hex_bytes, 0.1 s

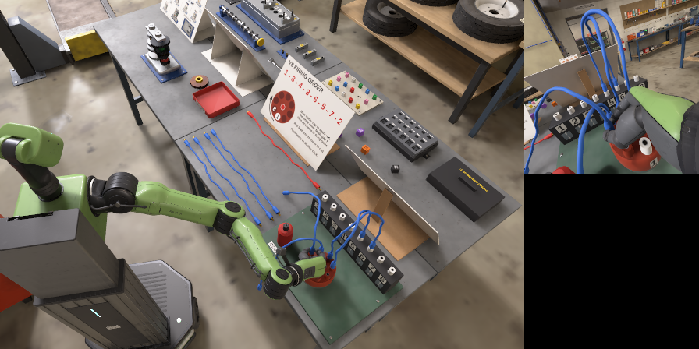R 165 1141 516, 8 64 76, 100 0 -10, 4, tips 16 34 124, 16 60 125, 6 46 62, -10 44 56. Base. Camera 2113, 0 81 58, 100 0 0

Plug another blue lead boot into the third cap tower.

7FC7FF805800800800FFF7F38247E680C7CD7DB8008008008007F47FF800800800
